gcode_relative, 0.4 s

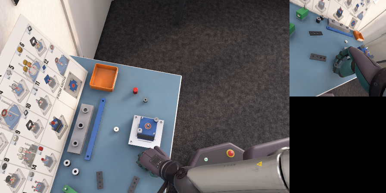R 486 -122 23, 0 1 -100, 51 -86 -1, 17, tips 15 31 124, 24 63 126, 7 63 126, -10 40 66, -21 39 60. Base. Camera 584 14 925, -15 -40 -91, -97 24 6

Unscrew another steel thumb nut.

G91 G1 X0.3 Y-5.8 Z74.6 A-0.1 B-0.1 C-5.9 S16.8
